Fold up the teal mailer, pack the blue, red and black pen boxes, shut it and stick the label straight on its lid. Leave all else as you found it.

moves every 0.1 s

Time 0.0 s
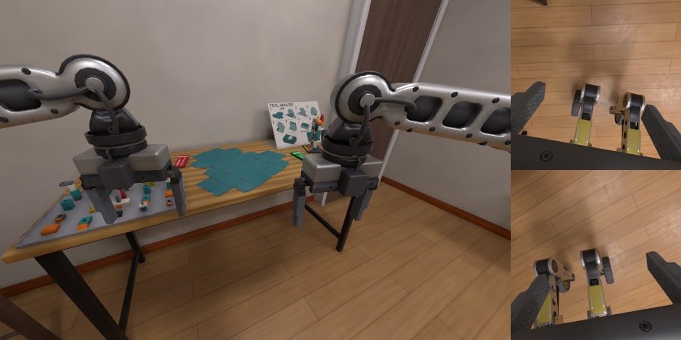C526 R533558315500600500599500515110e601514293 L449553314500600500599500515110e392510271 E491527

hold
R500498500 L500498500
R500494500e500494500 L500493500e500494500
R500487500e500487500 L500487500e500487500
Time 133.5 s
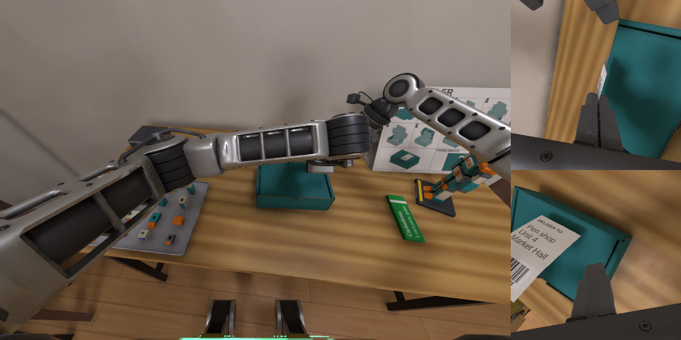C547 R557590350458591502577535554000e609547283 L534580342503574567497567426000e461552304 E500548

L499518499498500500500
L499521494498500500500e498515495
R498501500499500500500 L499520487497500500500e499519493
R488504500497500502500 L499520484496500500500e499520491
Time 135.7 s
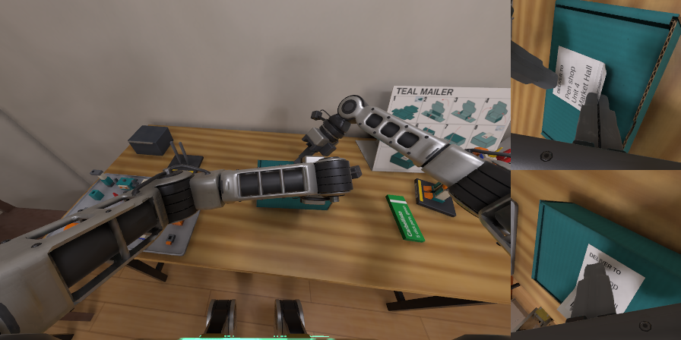C547 R532602351446584491572551547000e595556292 L533602333503581558496558419000e461567297 E500548

R500511500
L500500500500500500512
R500504500
hold
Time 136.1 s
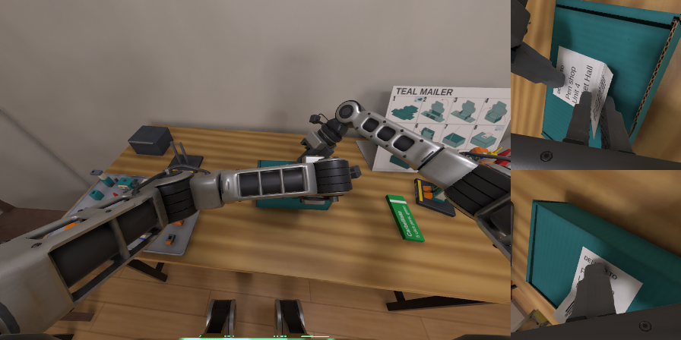C547 R532605351446584491572551547000e594557292 L533602333502581558496558419012e460567298 E500548

hold
hold
hold
R500502500 L500499499
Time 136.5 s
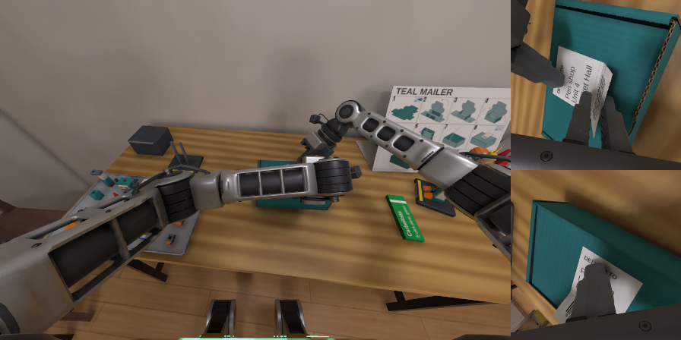C547 R532605351446584491572551547000e594557292 L533602333503581558496558419012e461567298 E500548

R500496498 L499491494
R500489495e507492499 L495481489499500500500
R499489483 L482475488497500500500
R499497473 L468475491494500500500
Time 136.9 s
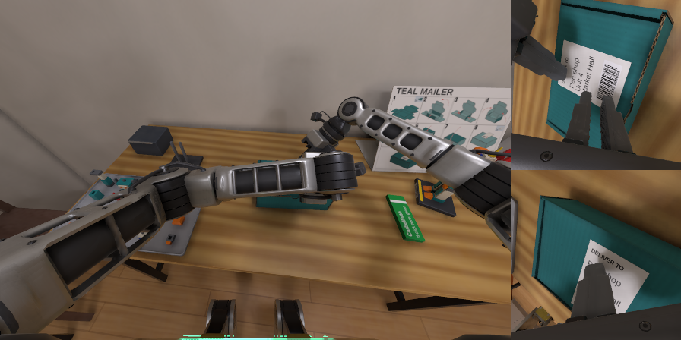C547 R532602348446584491572551547000e598555290 L530595329503582557496557418012e458566299 E500548

R499509479 L460477495492500501500
R500515492 L458480498492500501500
R500511498 L457481500492500501500
R500504500 L458482499493500501540
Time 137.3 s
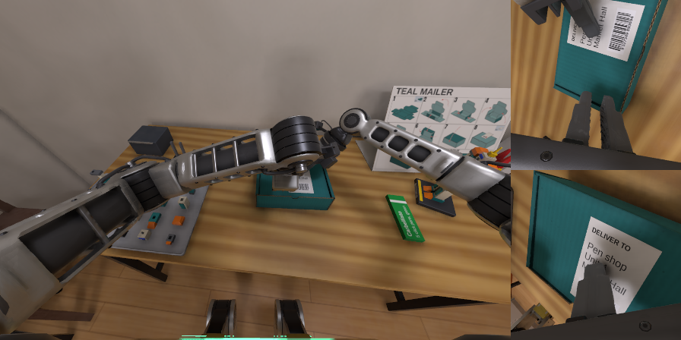C547 R532605342446584492572551547000e601557287 L512585327503588547496547412012e444565301 E500548

L465485499494500501540e473494502
R500502500 L475490500495500501540e480493502
R500496498 L488495501497500500540
R500489495 L496499500499500500540
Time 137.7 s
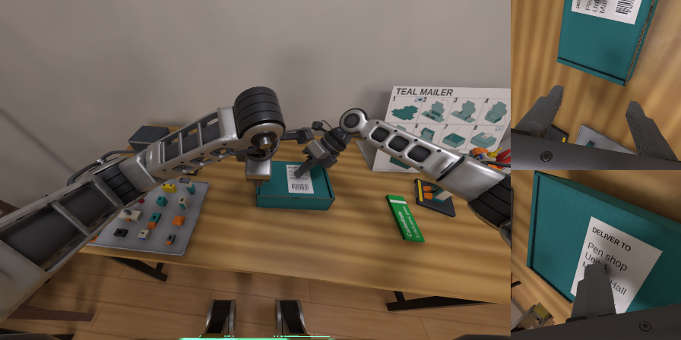C547 R532605342446584491572551547000e601557287 L501580327502591541495541409072e435563302 E500548

R499490483 L500500500500499500523
R498497472 L500500500
R499508478
R500514491
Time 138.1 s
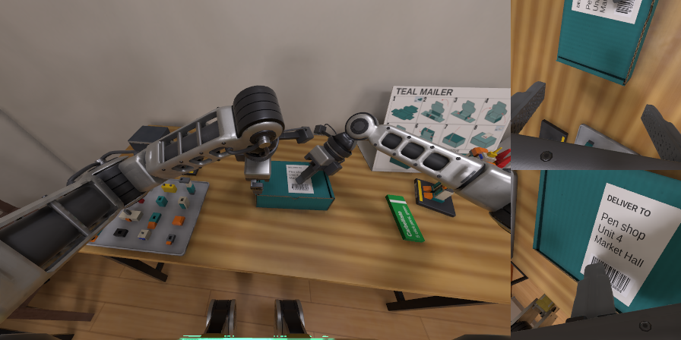C547 R531604333446584491572551547000e606557282 L501580327502591541496541409110e435563302 E500548

R500511498
R500504500
hold
hold
hold
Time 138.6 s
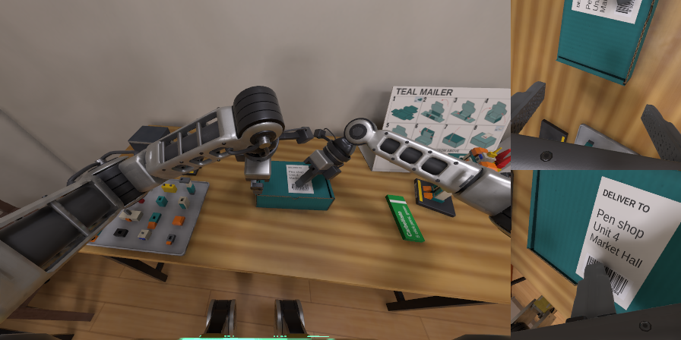C547 R531606333446584491572551547000e606558281 L501580327502591541496541409110e435563302 E500548

R501492500
R504480500
R513470502
R523467502500500500540
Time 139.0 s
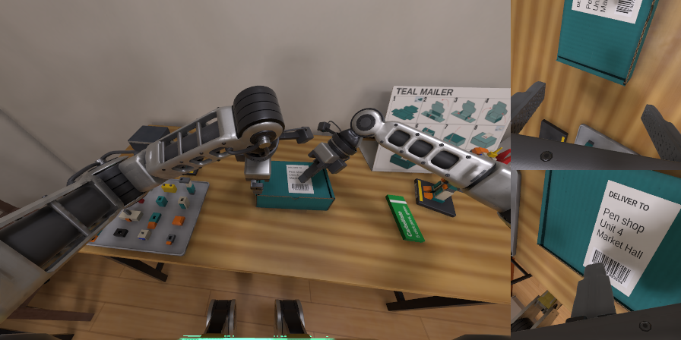C547 R533600333446584491572551547000e608555281 L501580327502591541496541409110e435563301 E500548

R530467503500500500540
R531469503499499500540
R525475503499499500540
R518483502500500500540
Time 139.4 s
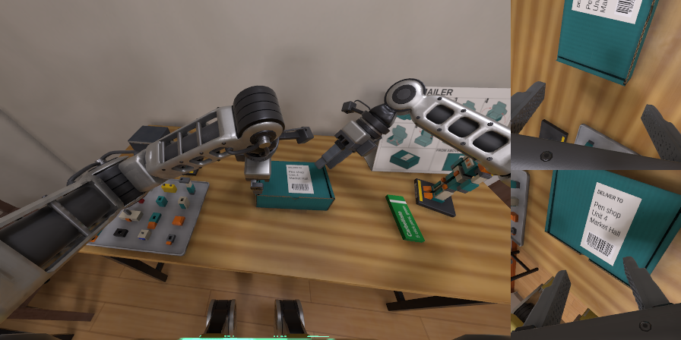C547 R546585334446584490572551547077e612549278 L501580327502591541496541409110e435563301 E500548

R509492501500500500534
R503498500
hold
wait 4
R499501500
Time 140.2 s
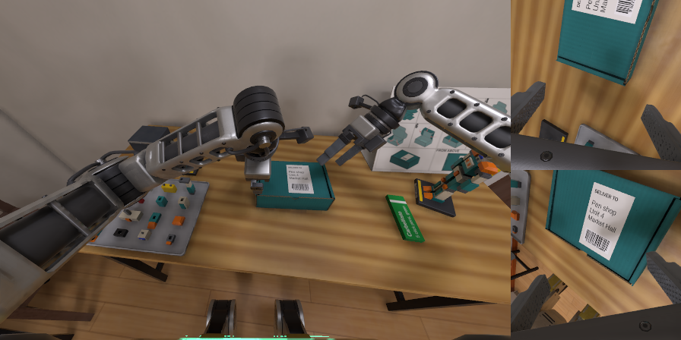C547 R549583334446584490572551547110e613548277 L501580327502591541496541409110e435563301 E500548

hold
hold
hold
hold
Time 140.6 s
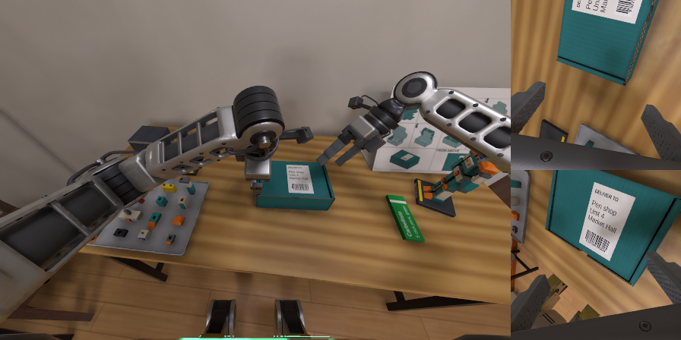C547 R549583334446584490572551547110e613548277 L501580327502591541496541409110e435563301 E500548

hold
hold
hold
hold
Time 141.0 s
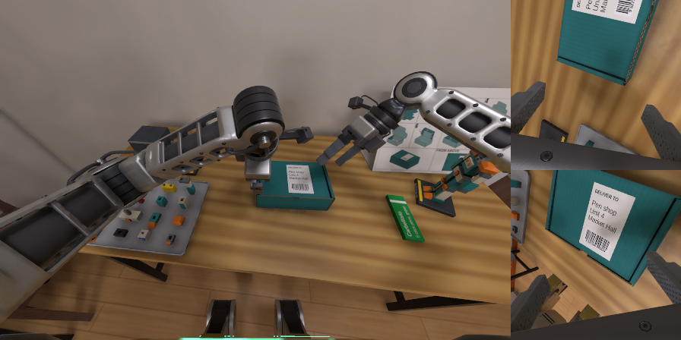C547 R549583334446584490572551547110e613548277 L501580327502591541496541409110e435563301 E500548

done
